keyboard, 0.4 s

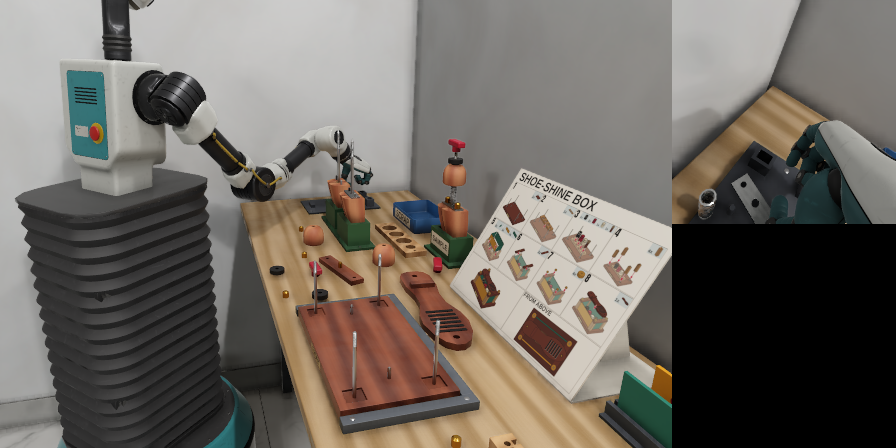R 63 478 1753, -5 97 24, 93 -4 37, 20, tips 16 23 106, 17 71 107, 6 43 74, -10 40 67, -21 39 60. Base. Camera 536, 0 33 94, 100 1 0

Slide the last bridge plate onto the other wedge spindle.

> a13 f19 w7 i2 e16 j2
